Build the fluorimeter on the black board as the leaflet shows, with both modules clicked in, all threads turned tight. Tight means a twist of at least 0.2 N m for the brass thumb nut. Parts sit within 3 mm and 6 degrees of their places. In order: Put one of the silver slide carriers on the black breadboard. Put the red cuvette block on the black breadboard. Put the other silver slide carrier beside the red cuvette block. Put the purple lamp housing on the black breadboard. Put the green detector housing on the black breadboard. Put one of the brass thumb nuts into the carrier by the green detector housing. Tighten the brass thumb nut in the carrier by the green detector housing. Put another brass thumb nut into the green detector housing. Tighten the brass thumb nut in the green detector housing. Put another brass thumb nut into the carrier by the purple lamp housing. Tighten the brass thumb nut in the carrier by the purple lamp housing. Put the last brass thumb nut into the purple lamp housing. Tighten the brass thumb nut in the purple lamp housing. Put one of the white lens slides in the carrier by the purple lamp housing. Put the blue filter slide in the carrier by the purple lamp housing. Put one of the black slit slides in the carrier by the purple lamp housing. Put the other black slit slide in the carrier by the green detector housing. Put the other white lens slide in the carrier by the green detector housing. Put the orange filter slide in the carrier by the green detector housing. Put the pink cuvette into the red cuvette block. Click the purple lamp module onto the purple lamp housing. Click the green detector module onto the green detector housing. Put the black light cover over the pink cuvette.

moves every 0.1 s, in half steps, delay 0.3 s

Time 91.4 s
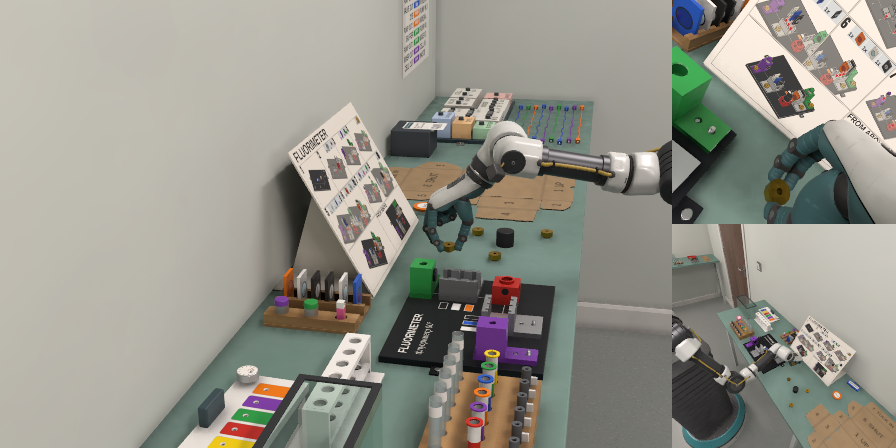C520 R551664658500600500402500519016t515528624i525559625m506560625r490543556l478542551e651623630

B503528486
B501513493
Rt503518495i497490497m500493498
hold
hold
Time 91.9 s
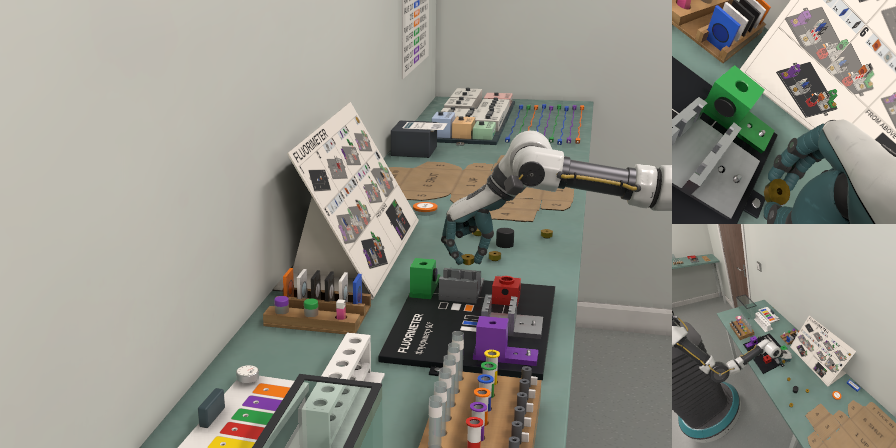C520 R557664643500600500404500527016t515528624i525559625m506560625r490543556l478542551e655622608

hold
hold
hold
hold
hold
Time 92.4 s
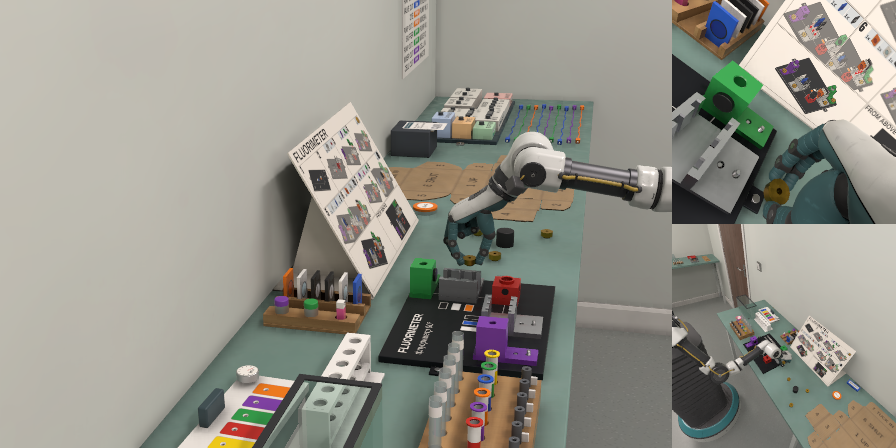C520 R558664644500600500404500527017t516528624i524560626m506560626r490543556l478542551e655622608

hold
hold
hold
hold
hold
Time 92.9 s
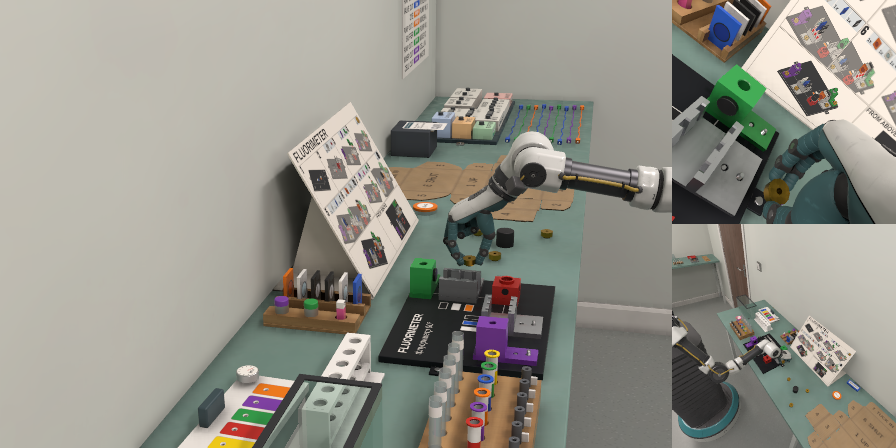C520 R558664643500600500404500527017t516528624i524560626m506560626r490543556l478542551e655622607

hold
Rt501517495i498488496
hold
R500490491
R495472478499500503500
R489468463497500504500
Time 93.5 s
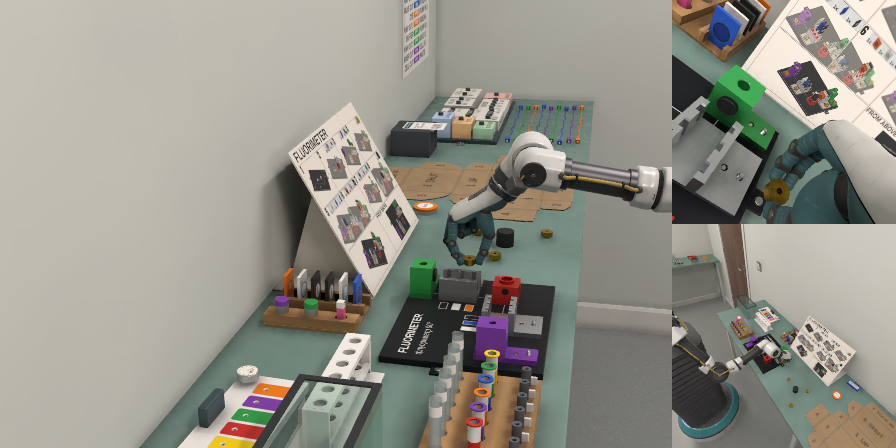C520 R558664643500600500404500527017t516528624i524560626m506560626r490543556l478542551e655622607

R485492456496500505500
R487520459
R491522475
R497508490
hold
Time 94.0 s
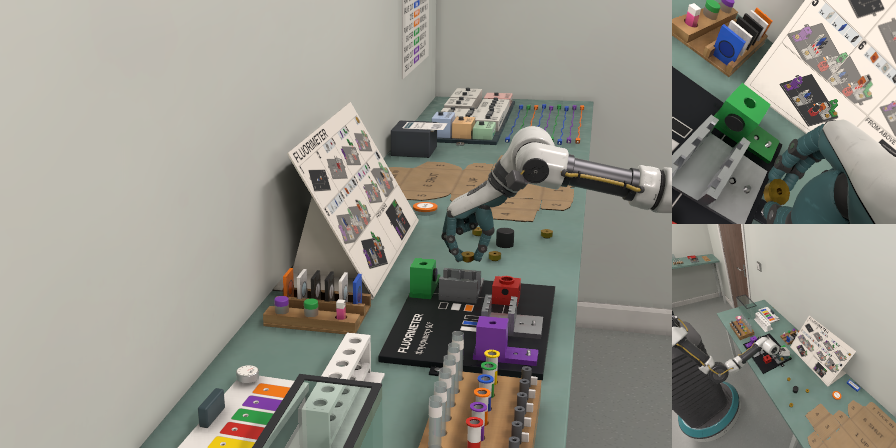C520 R556661638498600499404499527017t515528624i524560626m506560626r490543556l478542551e655623606

hold
R501500497497500504500
R501506497
R501510497
R501508497
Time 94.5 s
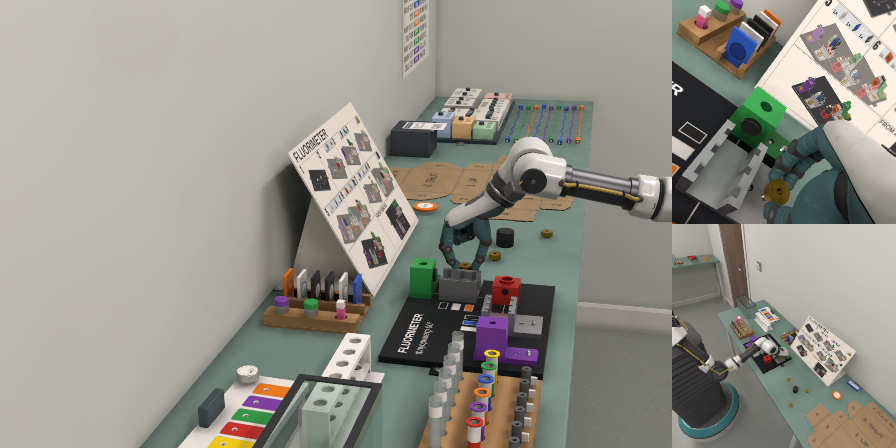C520 R555664635498600498404498527017t515528624i524560626m506560626r490543556l478542551e654625603

R501506497
R501508497
hold
hold
hold
